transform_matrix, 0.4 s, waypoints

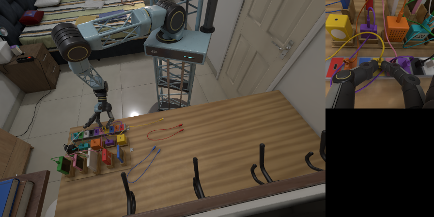R 526 -340 65, 71 28 -65, 41 -91 6, 1, tips 0 -14 175, 30 126 156, 0 11 178, -30 126 155. Camera 904 253 1016, -54 -21 -81, -31 95 -4
matrix: 0.571 0.412 0.710 0.526 0.306 -0.909 0.282 -0.340 0.762 0.056 -0.645 0.065; gripper: 0.001; thumb: 0.000 -0.014 0.175; index: 0.030 0.126 0.156; middle: 0.000 0.011 0.178; ring: -0.030 0.126 0.155

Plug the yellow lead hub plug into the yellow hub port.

matrix: 0.573 0.413 0.708 0.527 0.306 -0.909 0.282 -0.340 0.760 0.056 -0.647 0.057; gripper: 0.000; thumb: 0.000 0.017 0.158; middle: 0.000 -0.035 0.146; ring: -0.030 0.127 0.155
